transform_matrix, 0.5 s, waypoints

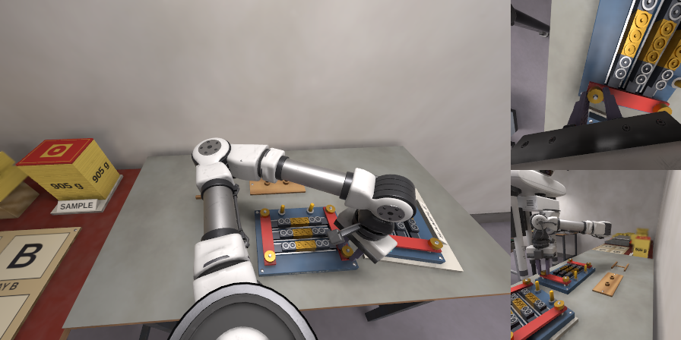R 414 -278 55, 0 -1 -100, 91 41 0, 26. Base. Camera 250 -12 551, 70 -11 -71, -15 -99 0
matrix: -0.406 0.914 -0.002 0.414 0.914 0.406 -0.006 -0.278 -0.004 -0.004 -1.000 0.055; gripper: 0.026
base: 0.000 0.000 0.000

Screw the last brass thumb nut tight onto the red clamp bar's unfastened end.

matrix: 0.012 1.000 -0.003 0.414 1.000 -0.012 -0.007 -0.277 -0.007 -0.003 -1.000 0.055; gripper: 0.018
